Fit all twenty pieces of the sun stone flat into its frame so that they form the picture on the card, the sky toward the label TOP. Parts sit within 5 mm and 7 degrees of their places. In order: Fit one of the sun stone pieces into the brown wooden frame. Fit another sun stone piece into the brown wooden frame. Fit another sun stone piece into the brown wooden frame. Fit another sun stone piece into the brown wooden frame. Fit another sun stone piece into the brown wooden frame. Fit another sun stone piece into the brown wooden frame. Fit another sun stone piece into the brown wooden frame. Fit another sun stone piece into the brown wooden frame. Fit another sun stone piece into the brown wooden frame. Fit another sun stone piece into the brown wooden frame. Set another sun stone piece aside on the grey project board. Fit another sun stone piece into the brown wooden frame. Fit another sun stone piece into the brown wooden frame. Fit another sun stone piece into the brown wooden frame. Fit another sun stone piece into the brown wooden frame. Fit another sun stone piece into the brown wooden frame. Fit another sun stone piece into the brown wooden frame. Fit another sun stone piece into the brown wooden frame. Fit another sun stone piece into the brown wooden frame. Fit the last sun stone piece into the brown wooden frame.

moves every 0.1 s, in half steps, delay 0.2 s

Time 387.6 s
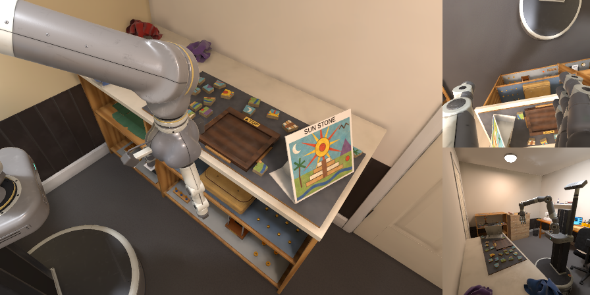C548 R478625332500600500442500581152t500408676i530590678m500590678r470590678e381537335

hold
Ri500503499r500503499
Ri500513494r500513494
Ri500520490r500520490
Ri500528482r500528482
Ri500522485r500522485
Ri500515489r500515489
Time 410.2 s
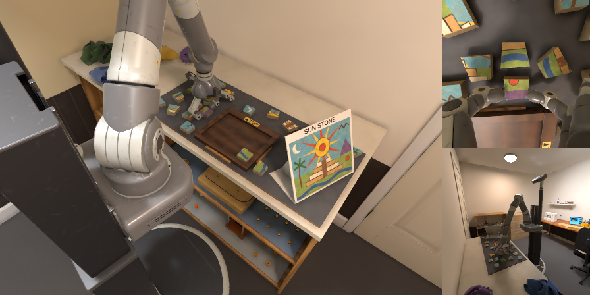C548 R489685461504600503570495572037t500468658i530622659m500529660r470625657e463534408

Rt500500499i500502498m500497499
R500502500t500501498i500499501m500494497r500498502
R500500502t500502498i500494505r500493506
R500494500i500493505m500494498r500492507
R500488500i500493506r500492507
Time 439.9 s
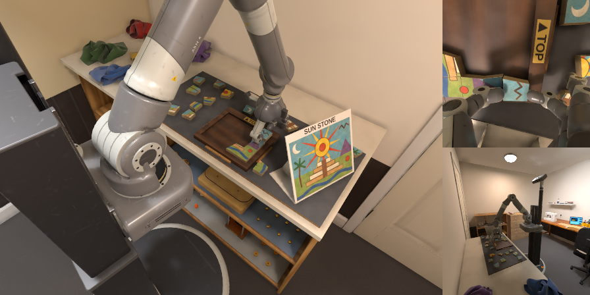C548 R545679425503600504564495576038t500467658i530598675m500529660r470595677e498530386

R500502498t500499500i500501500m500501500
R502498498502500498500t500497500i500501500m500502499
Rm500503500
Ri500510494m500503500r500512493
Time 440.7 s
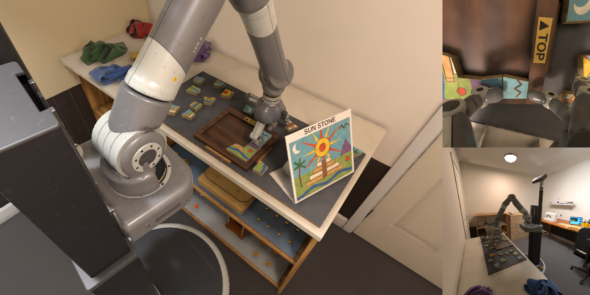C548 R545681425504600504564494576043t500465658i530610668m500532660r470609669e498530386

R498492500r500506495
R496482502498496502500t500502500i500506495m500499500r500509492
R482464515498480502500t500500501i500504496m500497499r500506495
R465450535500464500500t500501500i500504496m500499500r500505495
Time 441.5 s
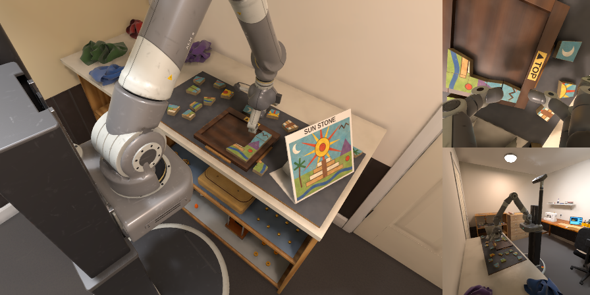C548 R536670433502600505536495593042t500466658i530620661m500531660r470621660e493525383

R434492562500434500500i500503497
R434496562500432500500i500503497
R434498562500432502500i500503497
R434500564500434502500i500503497
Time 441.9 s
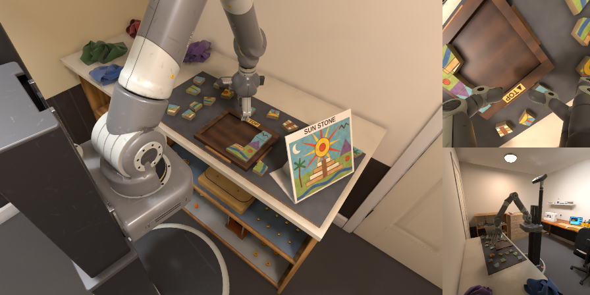C548 R521668448500600505484495599041t500466658i530618662m500531660r470622660e490526385

R434502562500434500500i500503497
R436504562500434500500i500504496
R434506564502434500500
R436510562502434502500i500506495
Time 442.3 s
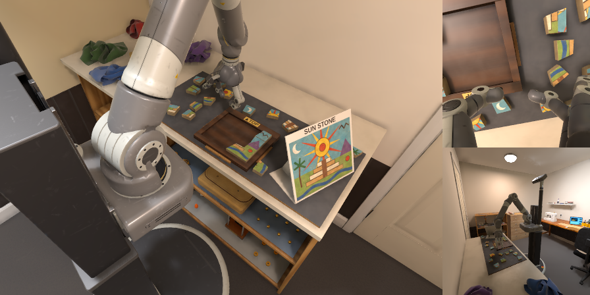C548 R507668462497600503436496577041t500466658i530616665m500531660r470622660e490529391

R440512556500438500500
R449516551500448500500
R463518537502464500500i500505496
R481518519502480500500i500505496
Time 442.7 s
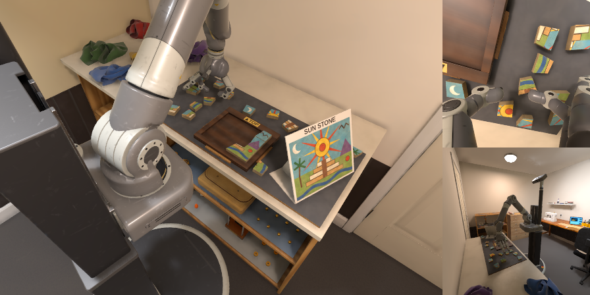C548 R493671475496600501407496537041t500466658i530617663m500531660r470622660e491535399

R492510508502490500500i500505496
Ri500504496
Ri500503497
R500500498
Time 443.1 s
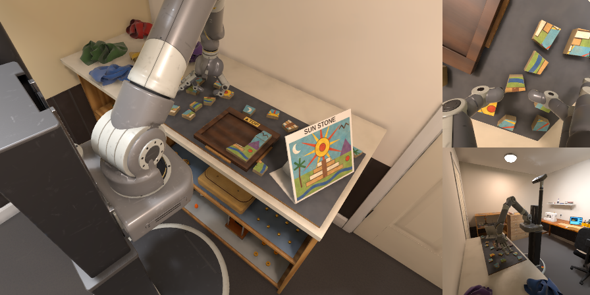C548 R489674480496600501403495523041t500466658i530622659m500531660r470622660e491540404

R500506500
R500538500
R500566500500498500500t500501500r500503497
R500552500t500503499i500498502m500497499r500502498
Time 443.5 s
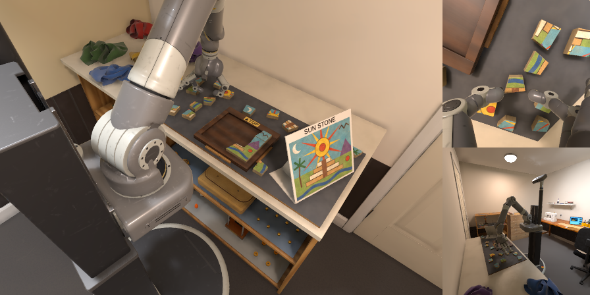C548 R489675480496600502403495523041t500466658i530624657m500531660r470622660e491540404

R500522500t500504500i500501500m500497500r500503497
R500504498t500505500m500495500
Rt500504500m500495500
Rt500504500m500495500
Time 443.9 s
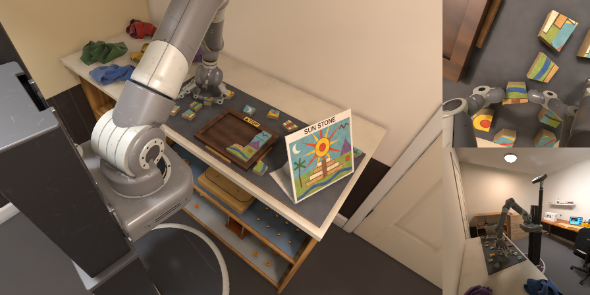C548 R489685479495600501403495522037t500469658i530625657m500529660r470621660e492546408

Rt500499500m500499500
Rt500501499i500499501m500496498r500502498
Rt500502498i500494505m500494497r500497502
R500494500i500490508r500493505
R500486500t500504498m500493497r500493505
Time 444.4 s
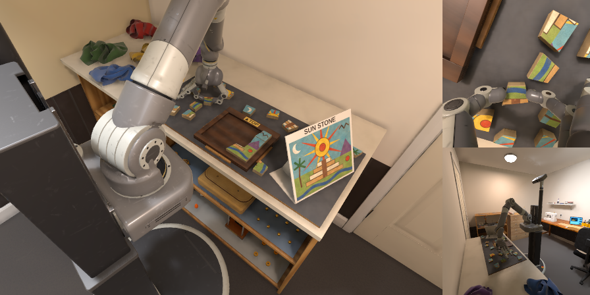C548 R489685479496600501403495522033t500470658i530624658m500527660r470620661e492546408

R500474500i500492506r500496503
R502462492500502502500i500492505r500499501
R513452458500510502500i500492505e493452460
R524448419500518500500i500492505r500501499e490434436
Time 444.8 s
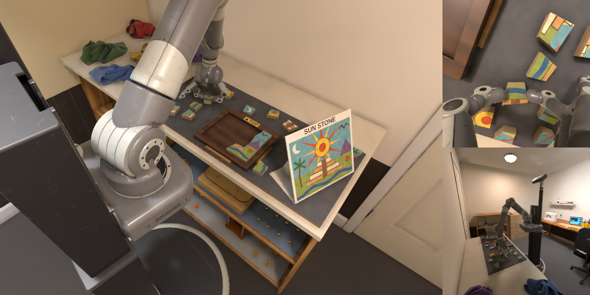C548 R489682479496600502403495522033t500470658i530614666m500527660r470608670e492544407

R529460393500524500500i500492505
R533480381498526500500i500492505
R535494377498526500500i500494503r500497502
R535498377498528502500r500495503
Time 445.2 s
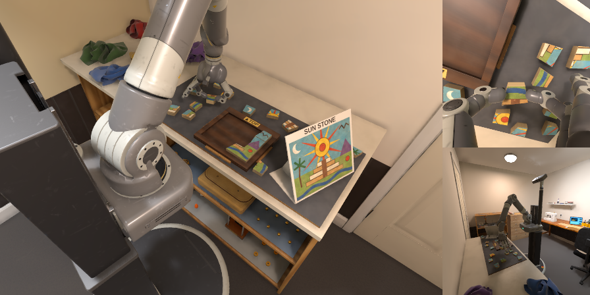C548 R493672464496600503406495534033t500470658i530605672m500527660r470608670e490531394

R536502375498528502500
R535506377498528500500i500497501r500498501
R531512389498524500500i500497501r500498501
R525516405498520500500
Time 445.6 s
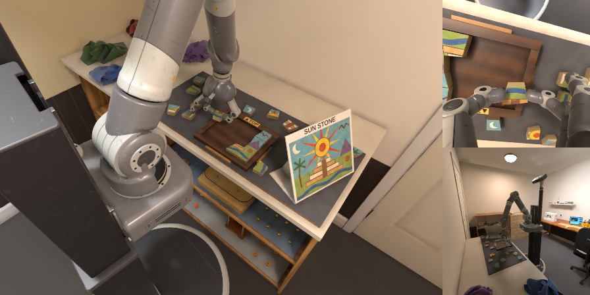C548 R501671436496600503416494553033t500470658i530598675m500526660r470604673e489521378

R518520434498514500500
R511520464498508500500i500499500r500498501
R504514486498504500500
R502504496
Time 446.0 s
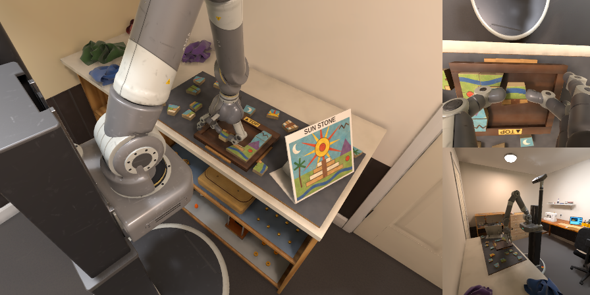C548 R506674415496600504425494566033t500470658i530595676m500526660r470602673e490518369

hold
R500500500
hold
R498500500t500503499i500502499m500495498
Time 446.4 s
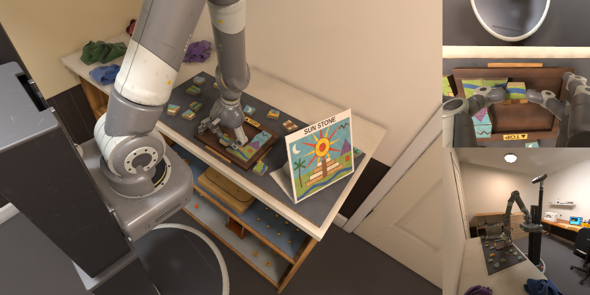C548 R507676413496600503426495567033t500470658i530594676m500526660r470601674e491519370

R498502500500502500500i500505498r500501499
R498512500i500507497r500502498
R500522500t500502499i500507497m500496499r500503498
R500520500i500506497r500504498
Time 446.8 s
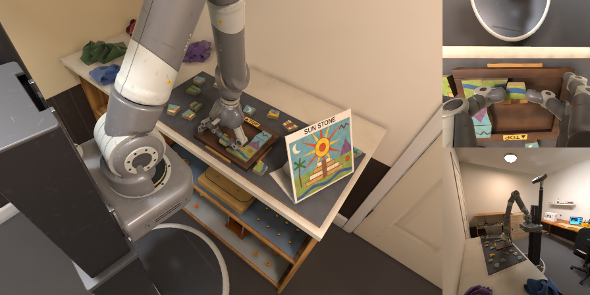C548 R507677413496600503427495568033t500470658i530597675m500526660r470601674e492520371

R500512498i500506497r500504498
Ri500505497r500504498
R500502496i500503498m500497499r500502499
R500500496t500501500i500499501m500499500r500499500
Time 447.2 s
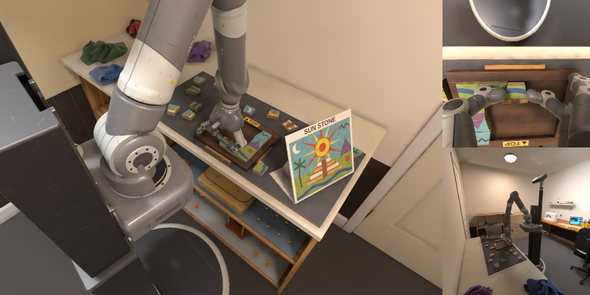C548 R507681413496600503427495568033t500470658i530604672m500526660r470605671e494521373

Rt500499500i500497502m500501500r500498501
R500500500502500500500t500497500m500502500r500498501
Ri500505497m500504500r500506496
Rt500497500i500510494r500510494
